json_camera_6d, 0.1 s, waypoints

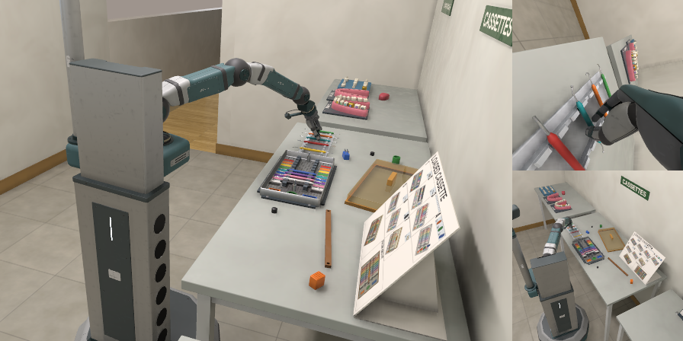R 276 -150 1913, 36 91 20, 28 -31 91, 4, tips 15 33 124, 16 61 125, 7 44 74. Base. Camera 656, 7 -91 -41
{"arm": {"position": [0.276, -0.150, 1.913], "rotation": [-0.888, 0.274, 0.369, 0.283, -0.307, 0.909], "gripper": 0.004, "thumb": [0.015, 0.033, 0.124], "index": [0.016, 0.061, 0.125], "middle": [0.007, 0.044, 0.074]}, "base": [0.000, 0.000, 0.000]}

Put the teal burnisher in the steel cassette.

{"arm": {"position": [0.275, -0.146, 1.914], "rotation": [-0.885, 0.277, 0.374, 0.288, -0.304, 0.908], "gripper": 0.003, "thumb": [0.015, 0.034, 0.124], "index": [0.016, 0.061, 0.125], "middle": [0.006, 0.043, 0.073]}, "base": [0.001, 0.000, 0.000]}
